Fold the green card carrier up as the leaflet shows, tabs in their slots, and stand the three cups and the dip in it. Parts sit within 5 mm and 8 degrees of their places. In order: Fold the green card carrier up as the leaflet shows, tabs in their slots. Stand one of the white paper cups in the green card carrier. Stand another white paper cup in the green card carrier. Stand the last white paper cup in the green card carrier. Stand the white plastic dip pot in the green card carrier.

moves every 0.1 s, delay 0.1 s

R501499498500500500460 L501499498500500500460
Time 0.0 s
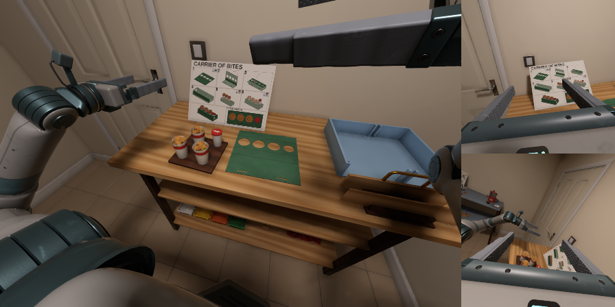C544 R516503311419517556549468581128e618557298 L433544385536509593593495464128e357597288

R502502499499500498460 L508500503502502499460
R504508501497501494460 L520503509504505497460
R506515504495501489462 L536506518507509495486
R509521507493501484500 L550509526509512492500
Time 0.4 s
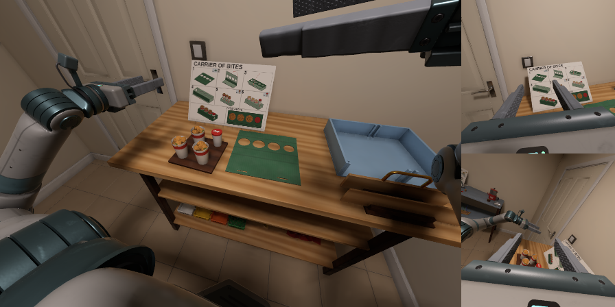C544 R517504311420520556549468581074e619556298 L436545387539506592592494461074e358597289

R510524508492501481500 L558510530511516491500e516513522
R512525508491502480500 L561511531513518491500
R512524507491502479500 L560511530514520492500
R512523506490502479500 L556511527514520493500
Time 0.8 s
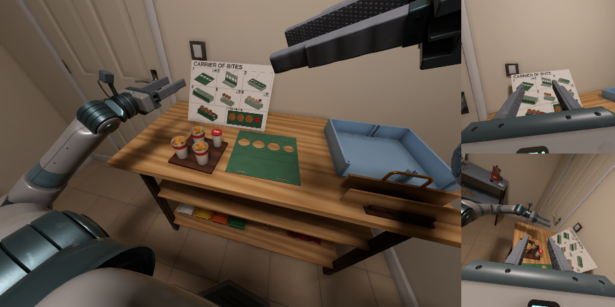C544 R520513315427541555543465583050e621549296 L454549397554491584583492445074e362601295

R512522505490502479500 L551510523514521495500
R512521505490502479500 L545509519514521497500
R512519505491502480500e500466493 L537508514513521500500
R511517504491502481500e503463489 L528508510512519502500
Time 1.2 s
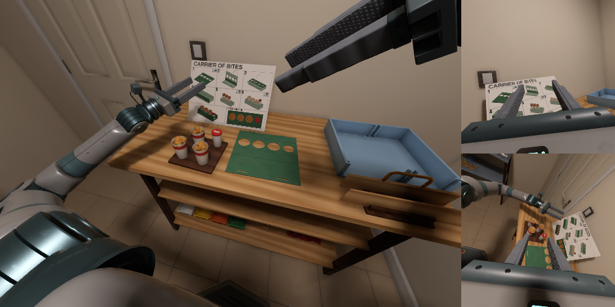C544 R524520317441563550536465586050e621540295 L471552406571476566568498427074e365599304

R511516503491502481500e504461486 L521507505512518505500e495441527
R512515503491502481500e501459486 L517508500512516510500e499449524
R512514503490502480500e497457487 L515509495511515514500e501457520
R512513504490502480500e493456487 L514512491509514518500e502464516
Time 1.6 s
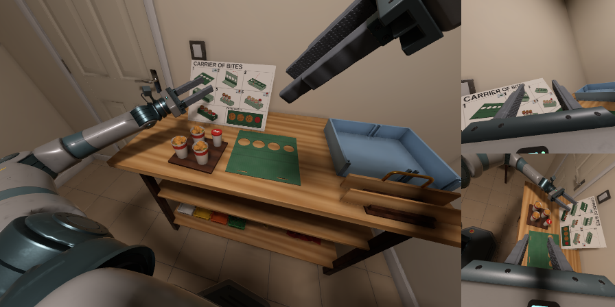C544 R527526319457579544530467589050e622527291 L479555408584473547551512415074e364581313

R511512503490502480500e489456488 L515514488508512521500
R511511503490503480500e485456489 L516515487506510523500
R512510503490503480500e481458491 L518516486505508524500
R512508503490503481500e478460492 L520517487503506524500
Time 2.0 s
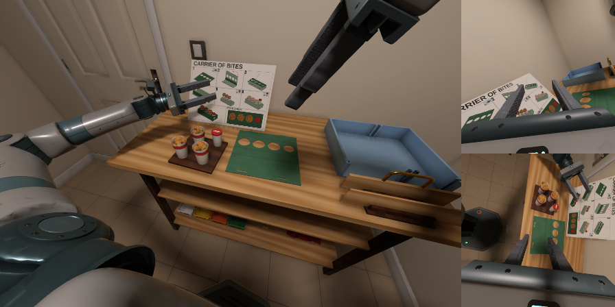C544 R530530320478591535526471592050e619512286 L484559405594489533535530411074e364570318

R512507503489504481500e476462493 L522518488502505524500
R514508503489504481500e473464493 L525518489501504525500
R516511505489505484500e476469493 L529519489500504525500
R521523510490507491500e492479489 L532520490499504525500
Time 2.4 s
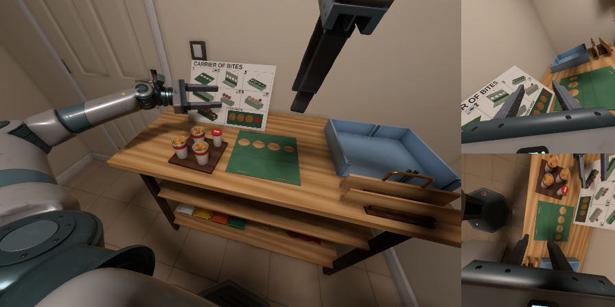C544 R534533322500597523524477595050e611499284 L491566401595514527520539410074e366562322

R525534515492508500500e512498490 L535520491498503526500
R528545519495507510500e534523493 L538521492497503526500
R527551520499505517500e549545495 L541521493496502526500
R525554519501503521500e556558494 L543523494495502525500
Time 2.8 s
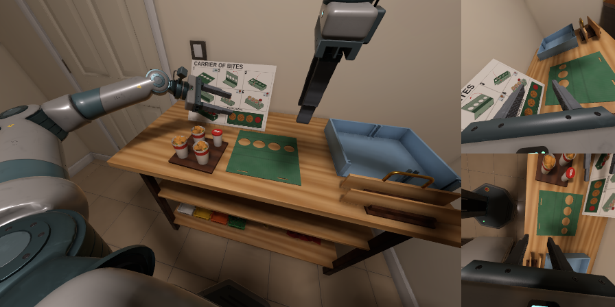C544 R542544327502599514531486594050e613496280 L503573398588541522504539408074e375557332

R522554519503501523500e557572494 L545522494494502525500
R521554518504500523500e555578490 L547523493493502524500
R521554518504500523500 L550523493492502524500
R522554518504499523500 L553524494491502524500
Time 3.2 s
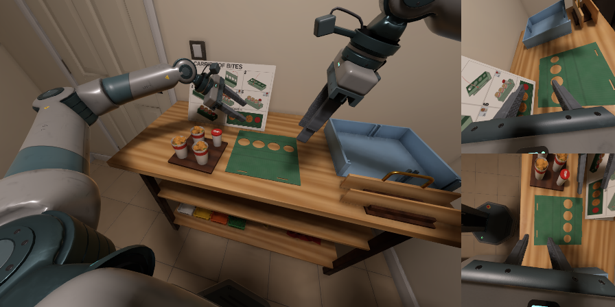C544 R549562334477596516535493593050e631517278 L517581397574565515492532405074e390551345

R522554518505499522500 L555524494490503523500
R522554518505498522500 L558524495490503523500
R521554517505498521500 L559525495489503522500
R519554516504498519500 L559527495489503520500
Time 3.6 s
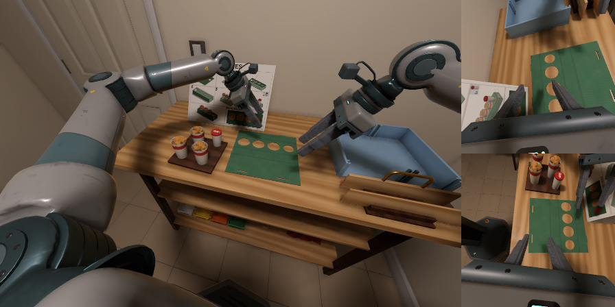C544 R555580341453586519535498594050e644542271 L535589396555583504482517403074e417545358

R517552513504499516500 L554530495490502518500
R511546508503499510500 L539532496493501513500
R506537504502500506500 L523532497496501508500
R501522501e502515494 L509523499
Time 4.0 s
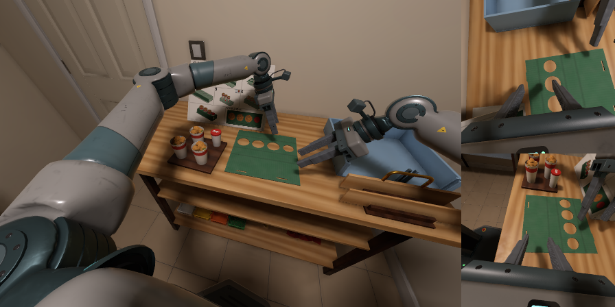C544 R560597345439576521533500594050e649562264 L551599395538592493478501402074e446543363

hold
R499503499
hold
hold
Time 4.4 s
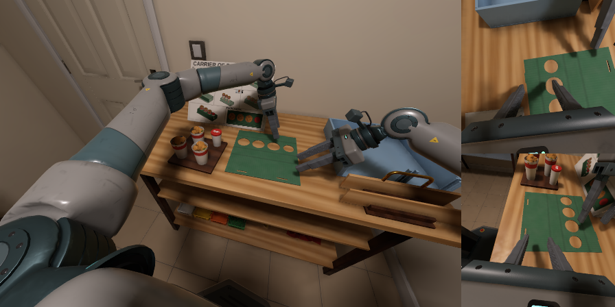C544 R561601345438575522533500594050e651566262 L553604395536593492477500403074e452546363

L500499499
hold
hold
R498498499 L499497498
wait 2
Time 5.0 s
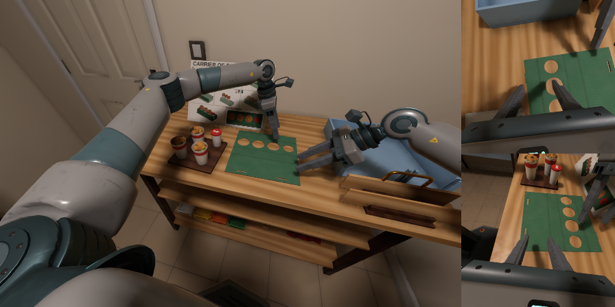C544 R561602345438575522533500594050e651566262 L553604395536593492477500403074e452546363

hold
R499500500 L499500499
R501508502 L501508502
R503517505 L502517505
R503526505 L502522505
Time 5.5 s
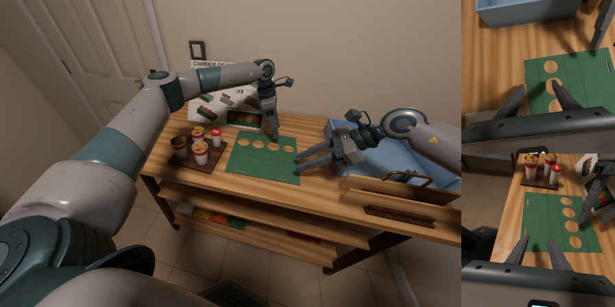C544 R560602346438575522533500594050e651566262 L553604395536593492477500403074e452546363

R503528503 L502523503
R501526501 L500519501
R500520499 L500515500
R499513499 L499509499
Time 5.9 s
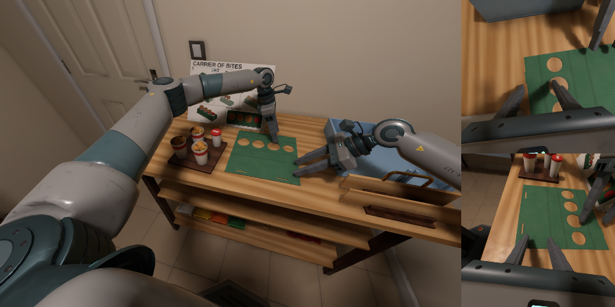C544 R561611347438575522533500594050e650571262 L554612397536593492477500403074e453550363

hold
L499501500
hold
hold
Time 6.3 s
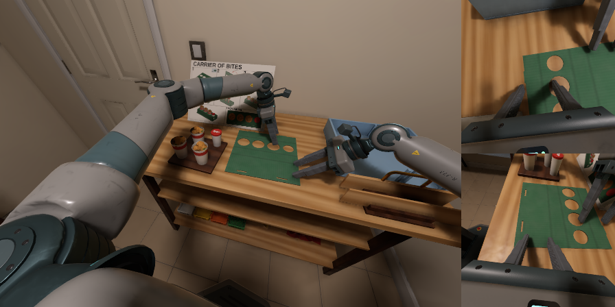C544 R562613347437575522533500594050e650572262 L554614397537593492477500403074e453552364

L499501500500500500480
hold
hold
hold
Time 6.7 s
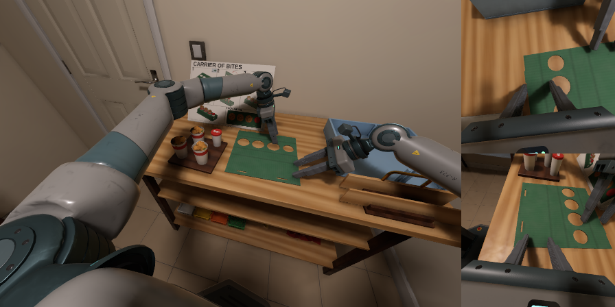C544 R562613347437575522533500594050e650572262 L554614398537593492478500403059e453552364

hold
R500508499 L500500499500500500494
L500496498502500500500
R500509499 L500491498507500499500
L500484498512500497500e485485500
L499477497517500496500
L499473495520500495500
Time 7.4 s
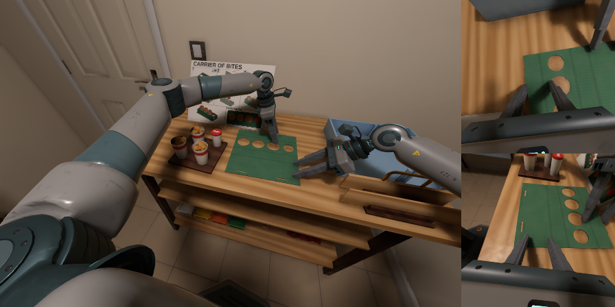C544 R562613347437574522533500594050e650573262 L554612397537593498478507403059e451550364

L498471494522501494500
L498471492522501494500
L497471490522501494500
L497471488522501495500
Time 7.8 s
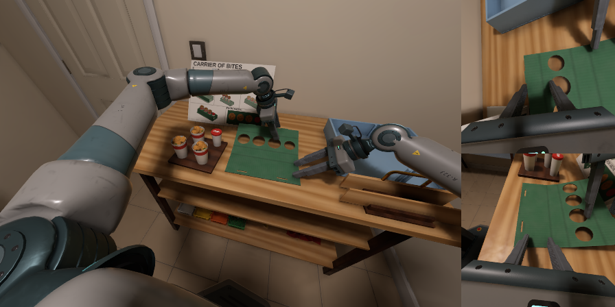C544 R562612348437574522533500594050e650573262 L554603396543588521480532408059e442542363

L496472486522501495500
R500509499 L496472484522501495500
L495473483523501495500
L496479486517501496500
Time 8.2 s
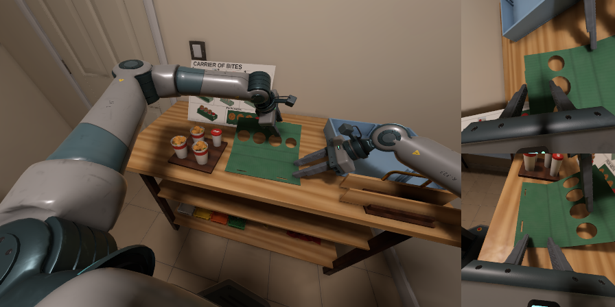C544 R562612348437574522533500594050e650573262 L553595392548576544482557420059e436538362

L498490493506501499500e497495499
L501502503494501502500e502495500
L502513510485501504500
R500509499 L503519513480501505500
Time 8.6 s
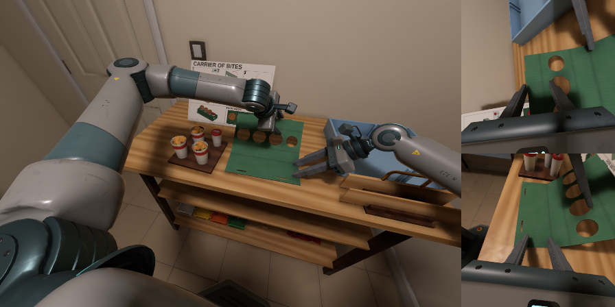C544 R562612348437574522533500594050e650573262 L552591389550570552483566427059e434537361

L503523514478500505500
L503522512479500505500
L503519509483500504500
L502513505488500503500
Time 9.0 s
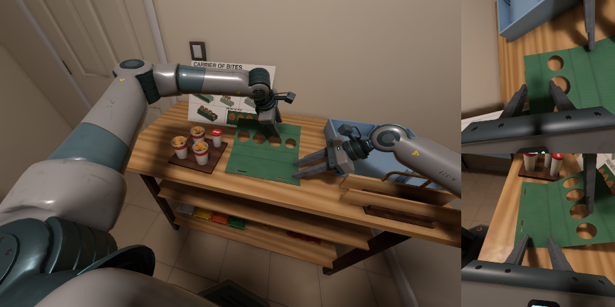C544 R562613348437574522533500594050e650573262 L553598394546583532479545413059e438539362

L502507503
hold
hold
hold
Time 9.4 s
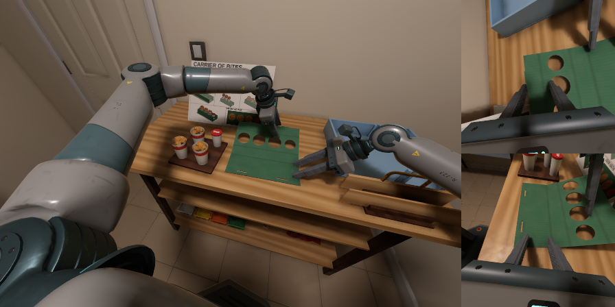C544 R562613348437574523534500594050e650573262 L554602395544587523478535409059e441541363

L500499499
L500498499500499499511
L497493498
L493487496e494491498
L490482496500500500500
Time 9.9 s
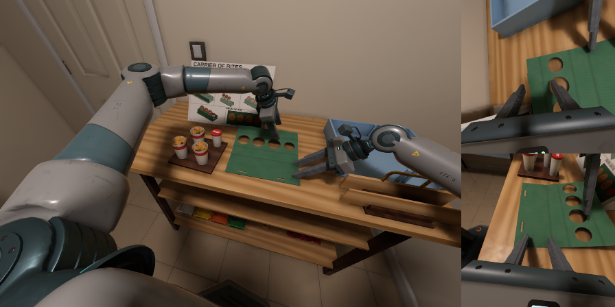C544 R562613348437574523534500594050e650573262 L554601395544587523479535409070e440540363

L490482495
L493486497
hold
hold
